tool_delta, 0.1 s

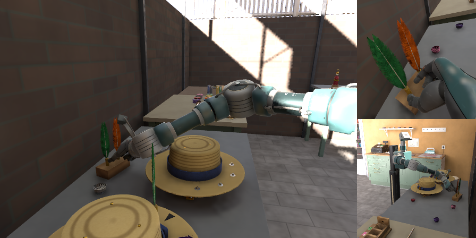R -237 358 742, -78 61 14, 17 0 99, 15, tips 15 26 124, 16 68 125, 6 43 74, -10 40 65, -21 39 59. Base. Camera 433, 0 28 96, 100 0 0

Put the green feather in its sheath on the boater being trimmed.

R501501519500500500498t500501500i500499500m500501501r500500500l500500501 B500500500
